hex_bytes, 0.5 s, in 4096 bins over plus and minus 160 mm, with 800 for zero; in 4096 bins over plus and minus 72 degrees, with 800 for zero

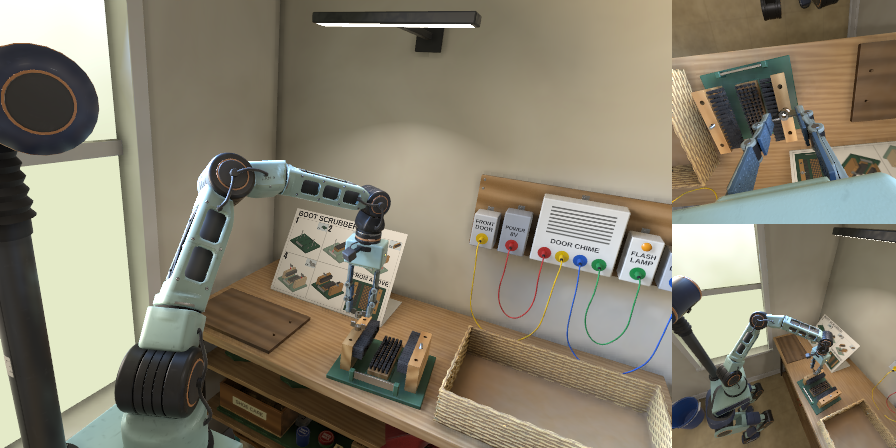R 102 536 953, -2 100 -1, -94 -1 33, 41. Base. Camera 1481, 2 32 95, 100 -8 0

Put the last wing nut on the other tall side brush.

7E22277788027F4778C84800800800
